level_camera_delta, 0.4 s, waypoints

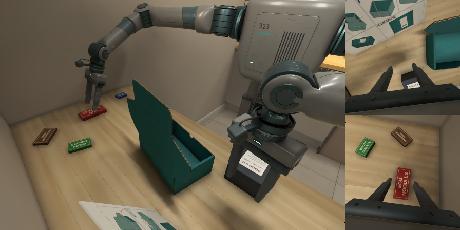R -398 466 746, -27 93 -26, -70 0 72, 78. L 185 377 253, 1 100 0, -58 0 82, 70. Base. Camera 1405, 1 57 82, 100 -2 0

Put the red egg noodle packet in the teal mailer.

R500540500500500501494 L500500500 B500500500
